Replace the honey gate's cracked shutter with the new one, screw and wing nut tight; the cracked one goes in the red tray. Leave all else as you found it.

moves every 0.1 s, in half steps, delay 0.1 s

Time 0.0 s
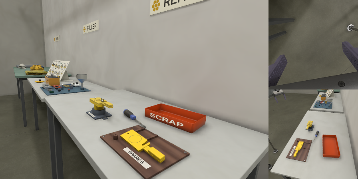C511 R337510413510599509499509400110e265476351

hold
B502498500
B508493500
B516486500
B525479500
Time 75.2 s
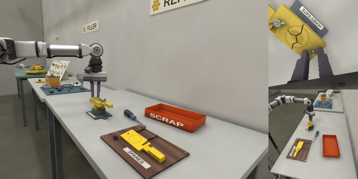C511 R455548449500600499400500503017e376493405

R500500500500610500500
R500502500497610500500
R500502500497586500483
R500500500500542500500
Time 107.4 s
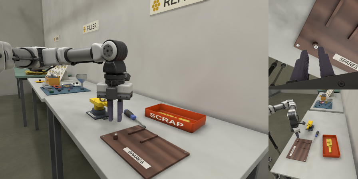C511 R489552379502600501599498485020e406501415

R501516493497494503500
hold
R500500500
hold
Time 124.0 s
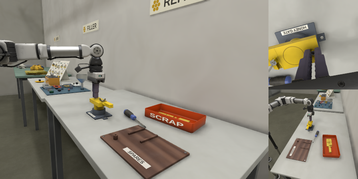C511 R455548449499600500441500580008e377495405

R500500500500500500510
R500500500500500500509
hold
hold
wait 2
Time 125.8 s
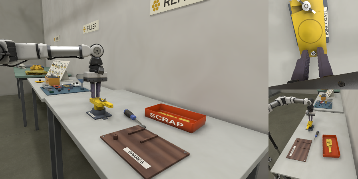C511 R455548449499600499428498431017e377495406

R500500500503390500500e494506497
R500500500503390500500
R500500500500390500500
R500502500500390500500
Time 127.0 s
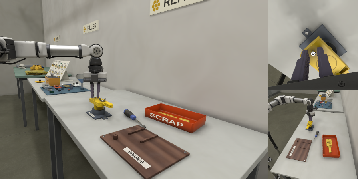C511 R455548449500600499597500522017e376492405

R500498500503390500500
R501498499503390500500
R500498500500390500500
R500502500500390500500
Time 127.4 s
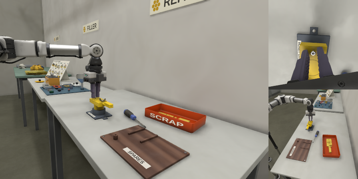C511 R455548449499600500549500587017e376491405

R500502500501396501500e500500500
R500500500501436501500
R500500500500478500500
R500500500500496500500
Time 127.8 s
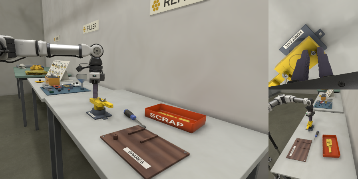C511 R455548449499600500482500598017e376491405

R500500500500500500483
hold
hold
hold
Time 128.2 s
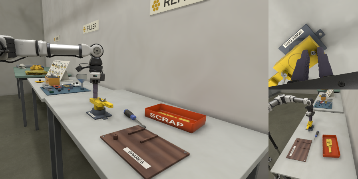C511 R455548449499600500481500598016e376491405

hold
hold
R500500500500508500500
R500500500500546500500
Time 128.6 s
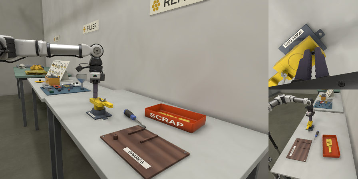C511 R455548449499600500482500598008e376491405

R500500500499586499500
R500500500499606499500
R500500500497610500500
R500500500497610500500
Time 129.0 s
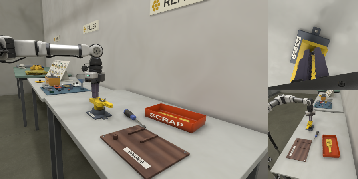C511 R455548449500600500535500594008e376491405

R500500500499610499500
R500500500499610499500
R500500500497612500500e501510501
R500500500497612500500
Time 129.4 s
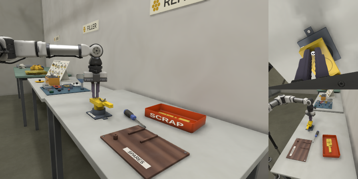C511 R455548449500600499596500528008e376492405

R500500500499610499500
R500500500499610499500
R500500500499610499500
R500500500499610499500
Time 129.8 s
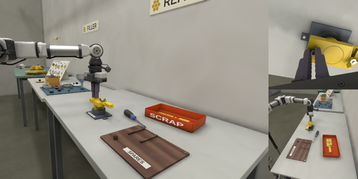C511 R455548449500600499585500447008e376493405

R500500500497610500500
R500500500497610500500e501512501
R501500499497610500500
R501500499497612497500
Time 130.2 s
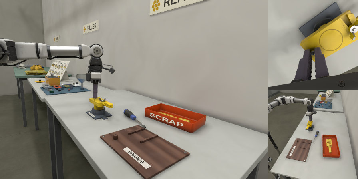C511 R455548449499600499528499404008e376494405

R501500499496612499500
R500500500497610500500
R500500500497610500500
R500500500497610500500
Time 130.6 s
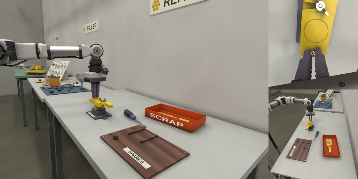C511 R455548449499600499439499421008e376495405

R501500499497610500500
R501502499497610500500e500508500
R500502500497612500500
R500500500497612500500
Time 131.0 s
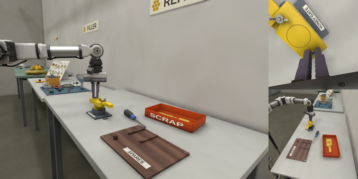C511 R455548449499600500400499492008e376495405

R500500500497610500500
R500500500497610500500
R500502500499602499500
R500500500500564500500
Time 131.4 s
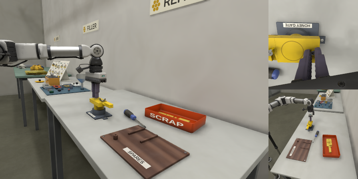C511 R455548449499600499427499568008e377495406

hold
R500500500500504500500
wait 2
R500500500500500500510
R500500500500500500509
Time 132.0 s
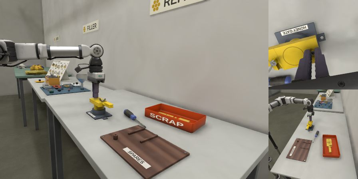C511 R455548449499600500441499581008e376495405

hold
hold
hold
hold
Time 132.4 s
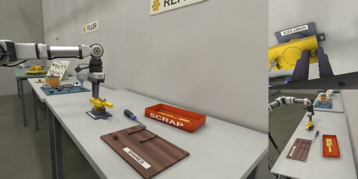C511 R455548449499600500441499581017e376495405

R500500500500492500500
R500500500500454500500e500504500
R500500500500412500500
R500500500500392500500
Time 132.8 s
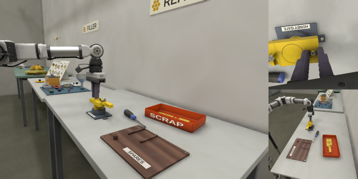C511 R455548449499600500423499564017e376495405

R500500500501390501500
R500500500501390501500e500502500
R500500500501390501500
R500502500501390501500
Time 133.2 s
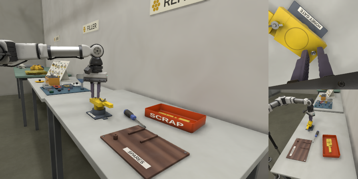C511 R455548449499600499401499487017e377495406

R500500500503390500500
R500500500503388500500
R499500499501388501500e500502500
R500500500500390500500
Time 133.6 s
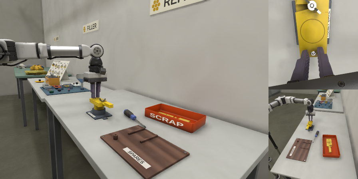C511 R455548449499600499444498417017e377494406

R500500500501390499500
R500500500503390500500
R500500500501390501500e501504501
R500500500501390501500
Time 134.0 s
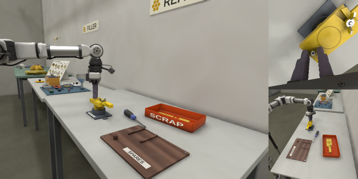C511 R455548449500600499523499403017e376494405

R500502500503390500500
R500500500503390500500
R500498500501390501500
R500500500500390500500
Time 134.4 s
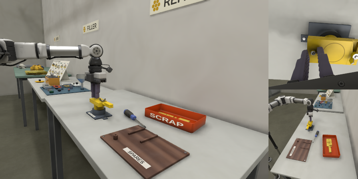C511 R455548449500600499587500451017e376494405

R500502500500390500500
R500500500501388501500
R501500499501388501500
R501500499503390500500e500500500
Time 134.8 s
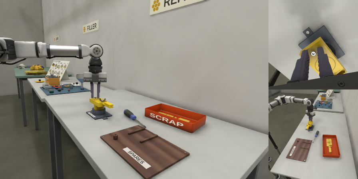C511 R455548449500600499594501533017e376493405

R500500500503390500500
R499498501501390501500
R499498501501390501500
R500500500501390501500
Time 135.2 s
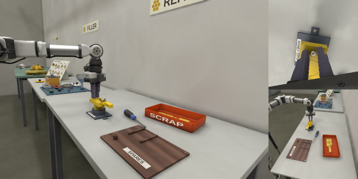C511 R455548449499600500540500592017e376492405

R500502500500398500500
R500500500500436500500
R500500500500476500500
hold
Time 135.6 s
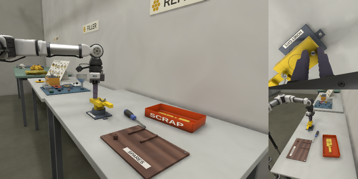C511 R455548449499600499481500598017e376490405

R500500500500500500483
hold
hold
hold
hold
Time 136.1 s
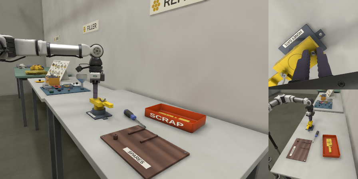C511 R455548449499600499480500598015e376490405

hold
R500500500500508500500e501506501
R500500500500546500500e501508501
R500500500500588500500
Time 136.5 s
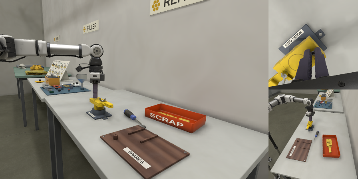C511 R455548449499600499481500598008e376491405

R500500500499608499500
R500500500499610499500
R500500500497610500500
R500500500497610500500
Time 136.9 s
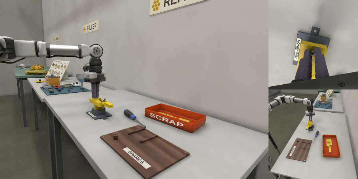C511 R455548449500600500553500585008e376492405

R500500500497610500500
R500500500499610499500e503514503
R500500500499610499500
R501500499499610499500
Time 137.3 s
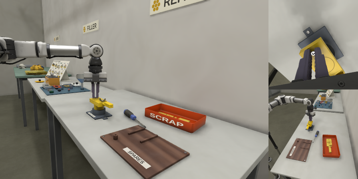C511 R455548449500600499598500518008e376493405

R501500499499612499500
R500500500497612500500
R500500500497610500500
R500500500497610500500
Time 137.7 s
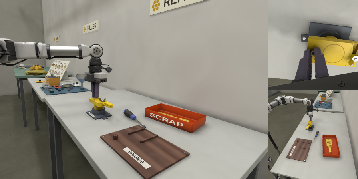C511 R455548449500600499579500438008e376494405

R500500500499610499500
R500500500496610499500e500508500
R500500500496610499500
R500500500497610500500
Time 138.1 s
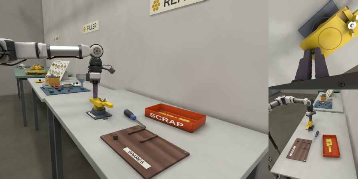C511 R455548449499600499508499400008e376494405

R500500500499610499500
R500500500499612499500
R500500500497612500500
R500500500497610500500
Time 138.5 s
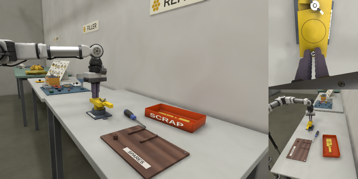C511 R455548449499600499439499420008e376495405

R500500500497610500500
R500500500499610499500e501510501
R500500500499610499500
R500500500499610499500
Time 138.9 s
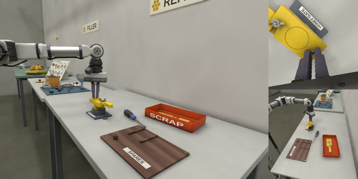C511 R455548449499600499400499502008e377496405

R500500500499610499500
R500500500499604499500
R500500500500564500500
R500500500500522500500
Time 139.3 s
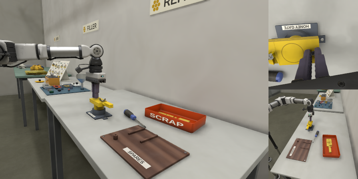C511 R455548449499600500433500574008e376496405

hold
hold
R500500500500500500510
R500500500500500500509
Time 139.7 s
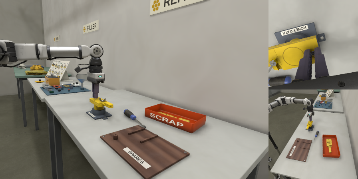C511 R455549449499600500440499580008e376495405

hold
hold
R500500500500492500500
R500500500500454500500
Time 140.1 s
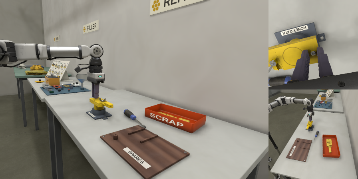C511 R455549449499600500440500580017e376495405

R500500500500412500500
R500500500501394501500e500504500
R500500500501390501500
R501500499501390501500
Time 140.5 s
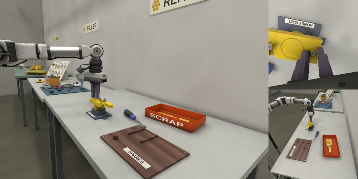C511 R455549449499600500407499538017e377495405

R500500500501390501500
R500500500503390500500
R500500500503390500500
R500500500501390499500
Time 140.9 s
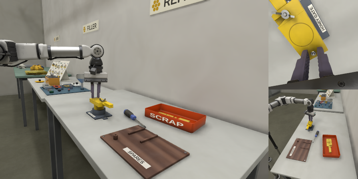C511 R455549449499600499410498457017e377495406

R500500500500390500500e500504500
R500500500501388501500
R500500500501388501500
R500500500503390500500
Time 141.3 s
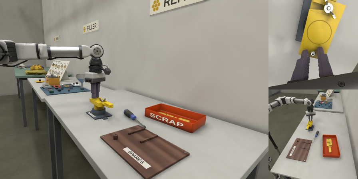C511 R455549449499600498472498404017e377495406

R500502500503390500500
R500500500501390501500e500502500
R500500500500390500500
R500500500501390499500
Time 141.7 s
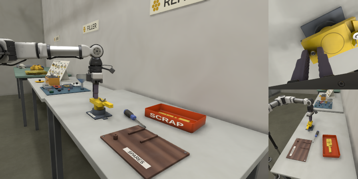C511 R455549449499600499552499415017e376494405

R500500500503390500500
R500500500501390501500
R500500500501390501500e500498500
R500500500501390501500
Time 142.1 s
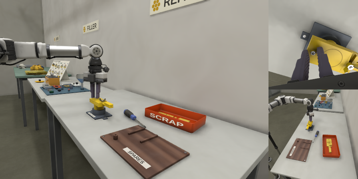C511 R455549449500600499598500481017e376493405

R500500500501388501500
R500500500501388501500
R500500500503390500500e500498500
R500500500503390500500
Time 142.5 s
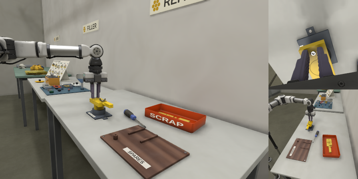C511 R455549449499600499580501560017e376492405

R500500500501390499500
R500500500500390500500
R500500500501398501500e501500501
R500500500501436501500
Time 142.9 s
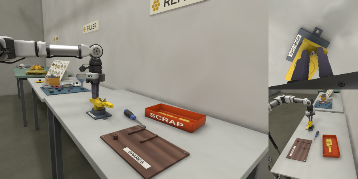C511 R455549449500600500509500600017e376491405

R500500500500476500500
hold
R500500500500502500483
hold
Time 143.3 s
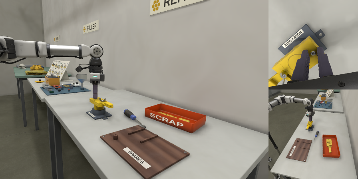C511 R455549449499600500480500598017e376492405

R500500500500500500500
hold
hold
hold
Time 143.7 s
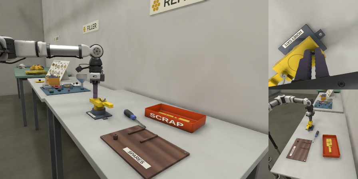C511 R455549449499600500481500598008e376492405

R500500500500508500500
R500500500500546500500
R500500500499588499500
R500500500497606500500
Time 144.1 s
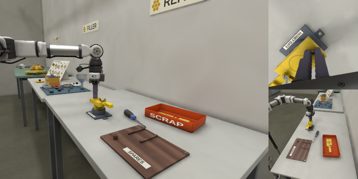C511 R455549449499600500495500600008e376492405

R500500500497610500500
R500500500499610499500
R500500500499610499500e500508500
R500500500499610499500
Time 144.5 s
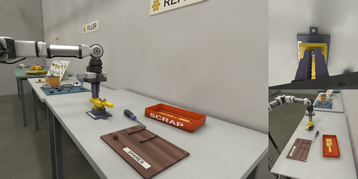C511 R455549449500600499570501572008e376492405

R501500499499612499500
R501500499499612499500
R501500499499610499500
R500500500497610500500e501512501
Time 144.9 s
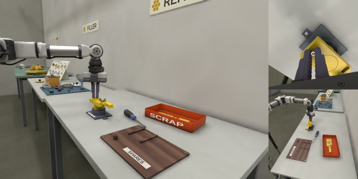C511 R455549449500600499600500496008e376493405

R500500500497610500500
R500500500499610499500
R500500500499610499500
R500500500497610500500
